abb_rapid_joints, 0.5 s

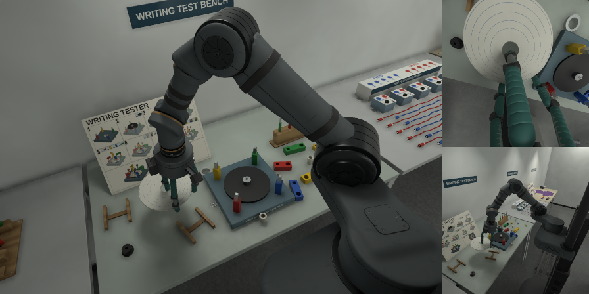R joints 15 -59 43 106 -10 29 -24, 509 236 151, 9 6 -99, 89 -46 5, 79. Torso joints 862. Base. Camera -23 296 786, 70 -27 -66, -42 -90 -7
MoveAbsJ [14.8,-58.5,42.9,105.7,-10.0,29.0,-24.1], vmax, fine, tool0;
g_MoveTo 79.3;
Set_torso [861.8];
Set_base [0.0,0.0,0.0];

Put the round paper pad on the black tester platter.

MoveAbsJ [33.1,-64.6,34.4,122.7,0.0,15.1,-43.5], vmax, fine, tool0;
g_MoveTo 75.8;
Set_base [0.0,-0.1,0.0];
